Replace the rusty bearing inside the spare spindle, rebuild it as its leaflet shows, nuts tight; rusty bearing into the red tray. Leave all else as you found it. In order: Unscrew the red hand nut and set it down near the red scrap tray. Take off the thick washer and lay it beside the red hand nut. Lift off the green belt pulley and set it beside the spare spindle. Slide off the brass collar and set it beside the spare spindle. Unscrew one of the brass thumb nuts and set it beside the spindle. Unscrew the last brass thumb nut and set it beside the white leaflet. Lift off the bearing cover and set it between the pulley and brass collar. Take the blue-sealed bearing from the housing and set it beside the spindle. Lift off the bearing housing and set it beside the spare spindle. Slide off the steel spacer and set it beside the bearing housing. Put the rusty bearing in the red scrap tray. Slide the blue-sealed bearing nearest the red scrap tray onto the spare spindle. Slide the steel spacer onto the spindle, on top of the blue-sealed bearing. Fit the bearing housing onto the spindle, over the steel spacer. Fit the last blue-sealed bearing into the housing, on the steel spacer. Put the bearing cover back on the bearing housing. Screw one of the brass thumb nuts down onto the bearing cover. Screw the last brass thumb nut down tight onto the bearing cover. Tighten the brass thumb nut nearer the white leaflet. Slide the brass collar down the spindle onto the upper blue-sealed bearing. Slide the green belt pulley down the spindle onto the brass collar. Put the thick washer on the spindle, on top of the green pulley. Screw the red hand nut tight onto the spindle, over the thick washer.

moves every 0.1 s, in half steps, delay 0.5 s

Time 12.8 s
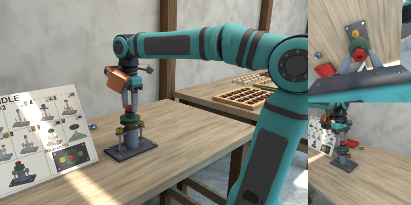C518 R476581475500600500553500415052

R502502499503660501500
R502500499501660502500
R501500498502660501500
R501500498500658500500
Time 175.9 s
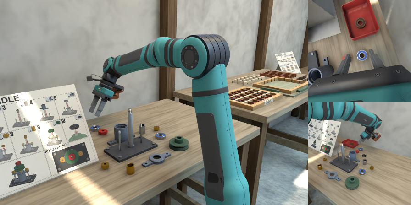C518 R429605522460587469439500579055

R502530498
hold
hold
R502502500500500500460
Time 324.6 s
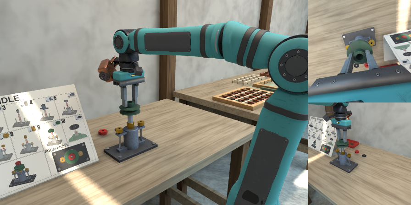C518 R476578475500600500425500434036

hold
hold
hold
R501504499500500500517
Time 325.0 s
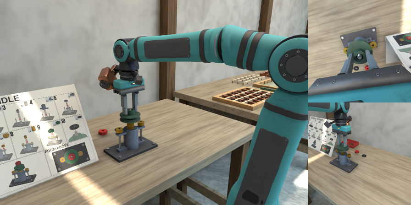C518 R476585475500600500425500434036

hold
hold
R501502499
hold
hold
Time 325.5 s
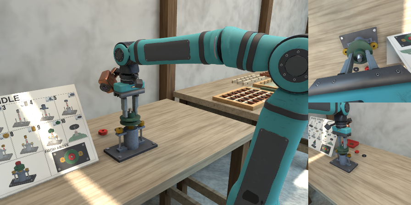C518 R476588475500600500425500434036

R501478498
R500456503
R494442516
R484448539500500500505
R469472577
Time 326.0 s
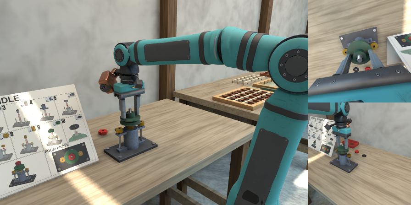C518 R476588475500600500425500434053

R456500613
R447532638
R443556650
R445578645
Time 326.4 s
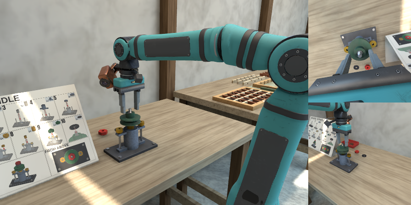C518 R476582476500600500425500434053

R449592638
R455600620
R463604601
R472602576
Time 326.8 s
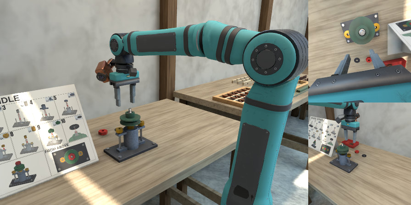C518 R469582492500600499425500434058

R480598554
R488586535
R493570520
R496548510
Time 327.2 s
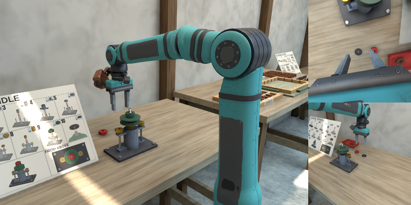C518 R462595512500600499425499434058

hold
R500510500
hold
hold
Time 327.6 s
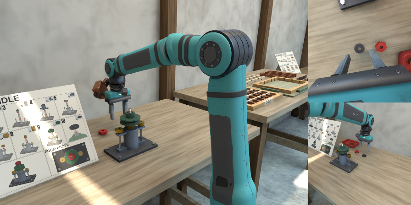C518 R458609521500600499425500434058

hold
hold
hold
hold
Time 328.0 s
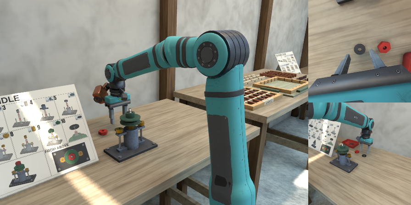C518 R458614522500600500425500434058

R501514498
R501528498
R501542498
R501548498
R501544498
R501538498
R501526498
R501514498500500500460
R501504498500500500460
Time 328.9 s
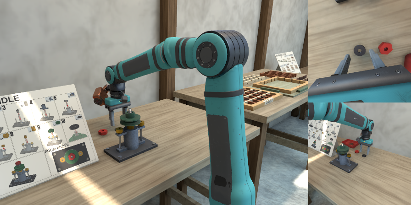C518 R458617522500600500425500434058

R501500498500500500460
R501500498502500501490
R501500498502500501490
R501500498500500500490
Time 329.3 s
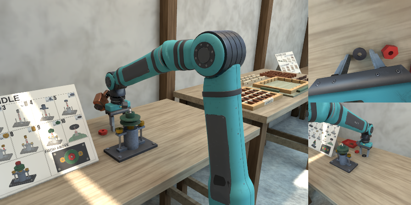C518 R458623522500600500425500434058

hold
hold
hold
hold
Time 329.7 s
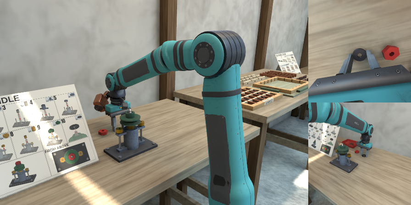C518 R458624522500600500425500434041

hold
R501476498
R504446493
R508404478
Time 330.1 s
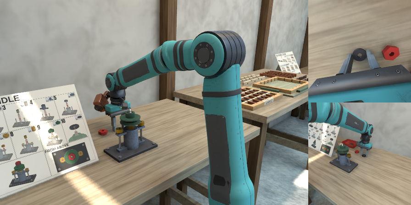C518 R458624522500600500425500434041

R516372458
R525358435
R534352416
R542362395500500500500
R547370384
R548386377
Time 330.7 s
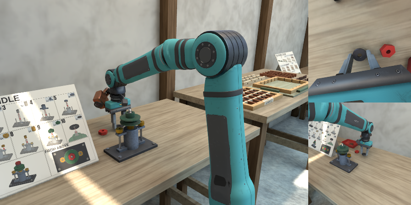C518 R458618521500600500425500434041

R550400375
R549420380
R546438386
R541460397
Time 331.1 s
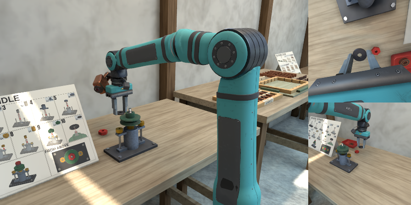C518 R462596510500600500425500434041

R536480409
R527502431
R520518451
R511522472
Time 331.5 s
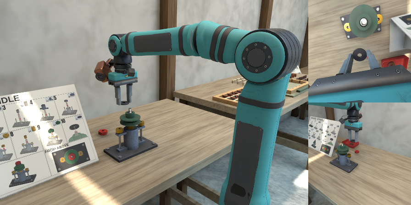C518 R469580492500600501425500434041

hold
hold
hold
hold
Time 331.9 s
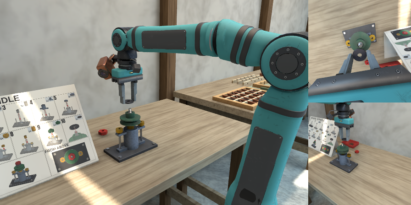C518 R475575478500600500425500434041

hold
hold
hold
hold
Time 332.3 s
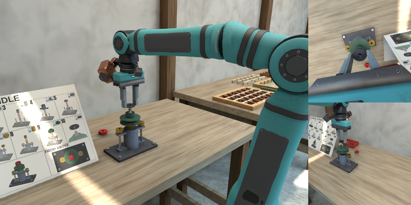C518 R476578475500600500425500434041

R501514499
R501526499
R501538499
R501538498
R501530498
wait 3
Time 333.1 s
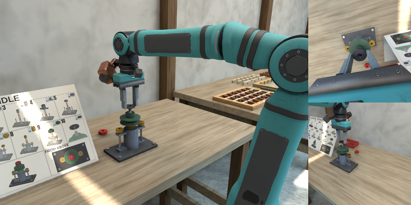C518 R476579475500600500425500434041

R501502499500500500517
hold
hold
hold
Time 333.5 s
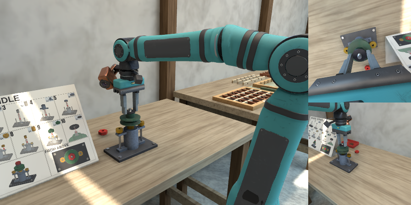C518 R476584475500600500425500434041

hold
hold
R499482502500498500500
R495466506500494500500
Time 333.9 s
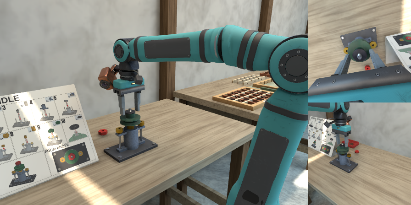C518 R476585474500600500425500434058

R479458521500484500500
R460464542500472500494
R430488569500452500500
R409514590500432500500
R396544606500412500500
R392564610500398500500
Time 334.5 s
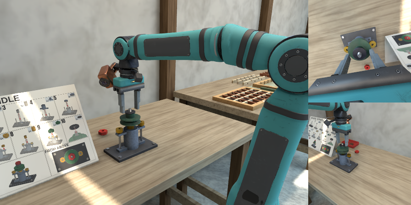C518 R476582475500600500426500433058

R397582606501392502500
R405592595501392502500
R420598582500404502500
R432600567502416502500
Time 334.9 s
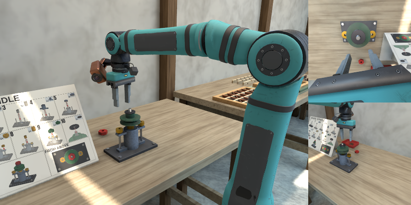C518 R466580485500600500445500416052

R450598550502434500500
R462592537502448500500
R478580524500464500500
R488566513500474500500
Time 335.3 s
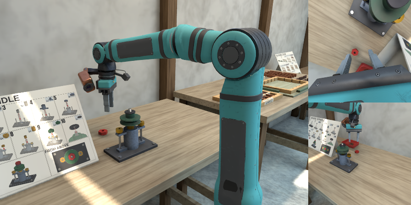C518 R450591501500600500497500400052

R495544507
R497524501
hold
hold
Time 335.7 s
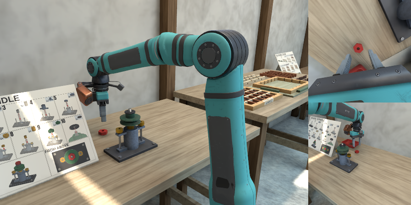C518 R442606509500600500532500405052

hold
R503500499
hold
hold
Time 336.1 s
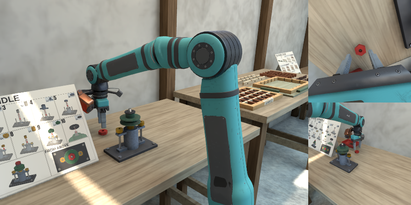C518 R441613510500600500540500408052

hold
R503500497499502502500
R504502495
R504514495
R504528495500502500500
R502542496
R501546498
R501544498
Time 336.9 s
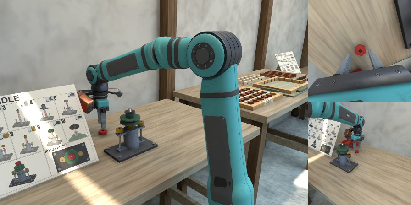C518 R441613510500600500540500408052

R503538499
R503526499
R503514499500500500460
R501506498500500500460
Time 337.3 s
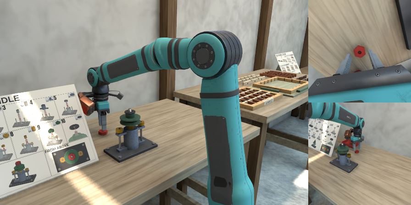C518 R441616510500600500539500408052

R501502498500500500463
hold
hold
hold
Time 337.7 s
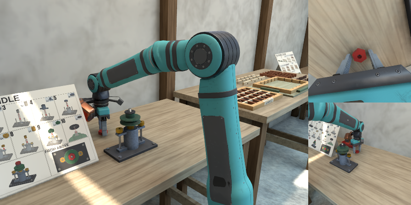C518 R441622510500600500539500408052

R503476499500496500500
R504448495500490500500
R515406485500474500500
R531374470500458500500
R549356453500440500500
R564352437500428500500
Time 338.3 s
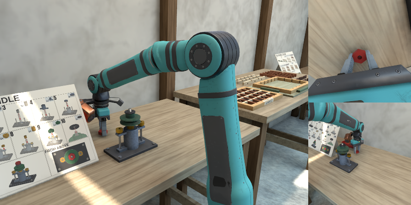C518 R442623510500600500539500408035

R577360423500418500500
R585370414500414500500
R590384409500414500500
R593400408499420498500
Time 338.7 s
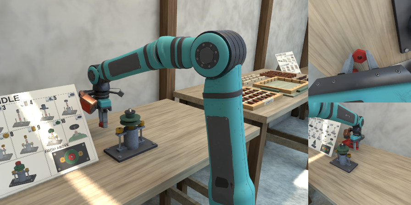C518 R444610507500600500551500414035

R590418411499430498500
R587438413499442498500
R578460422499454498500
R570480432499464498500
